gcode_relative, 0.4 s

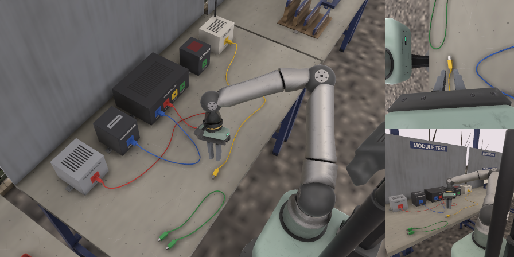R 414 -13 78, -30 29 -91, 95 11 -28, 19. Camera 73 654 1217, 34 -51 -79, -83 -56 1

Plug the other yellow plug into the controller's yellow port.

G91 G1 X-8.2 Y17.4 Z-18.5 A-0.5 B0.4 C0.9 S18.6
